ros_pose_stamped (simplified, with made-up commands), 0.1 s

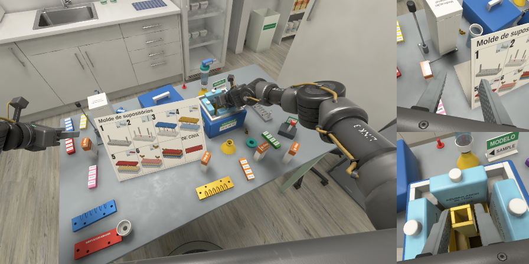R 804 -187 152, 69 24 -69, 33 -94 0, 34. L 530 385 304, 62 -25 -74, -37 -93 1, 47. Base. Head -6 52. Camera 125 -7 770, 61 -6 -79, -10 -99 0
right_pose: {position: {x: 0.8038, y: -0.1871, z: 0.1520}, orientation: {x: -0.906, y: -0.154, z: -0.390, w: 0.066}}
right_gripper: {position: 0.0339}
left_pose: {position: {x: 0.5295, y: 0.3853, z: 0.3042}, orientation: {x: 0.917, y: -0.173, z: 0.354, w: 0.069}}
left_gripper: {position: 0.0468}
base: {forward: 0.0000, left: 0.0000, turn_left: 0.000}
head: {pan: -0.104, tilt: 0.908}

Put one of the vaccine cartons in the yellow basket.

right_pose: {position: {x: 0.8050, y: -0.1871, z: 0.1568}, orientation: {x: -0.906, y: -0.153, z: -0.389, w: 0.067}}
right_gripper: {position: 0.0399}
left_pose: {position: {x: 0.5309, y: 0.3862, z: 0.3020}, orientation: {x: 0.919, y: -0.169, z: 0.350, w: 0.068}}
head: {pan: -0.101, tilt: 0.908}
